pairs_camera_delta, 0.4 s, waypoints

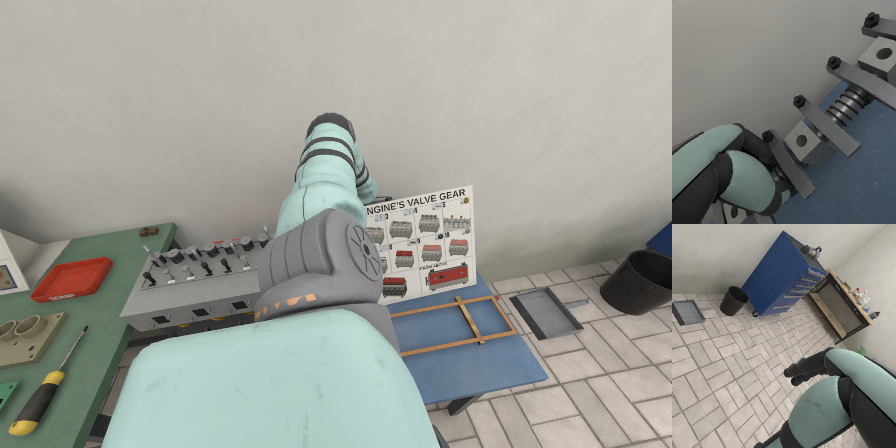R 495 399 -63, 9 71 69, 91 -34 22, 81, tips 13 -10 103, 18 89 104, 3 90 105. L 104 7 915, 13 88 45, 11 44 -89, 0, tips 12 -39 101, 18 -44 104, 4 -41 103. Base. Head 79 43. Camera 1404, -9 -71 -70

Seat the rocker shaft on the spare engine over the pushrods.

R: position x=+0 y=+1 z=-1 rotation rx=+0.1 ry=+0.0 rz=+0.0 thumb thumb_x=+0 thumb_y=+0 thumb_z=+0 index index_x=+0 index_y=+0 index_z=+0 middle middle_x=+0 middle_y=+0 middle_z=+0 | L: position x=-1 y=-17 z=-18 rotation rx=+0.2 ry=+0.0 rz=+0.0 thumb thumb_x=+5 thumb_y=-26 thumb_z=-16 index index_x=-2 index_y=+24 index_z=-14 middle middle_x=+1 middle_y=+3 middle_z=-1 | base forward=+0 left=+0 turn_left=+0.0
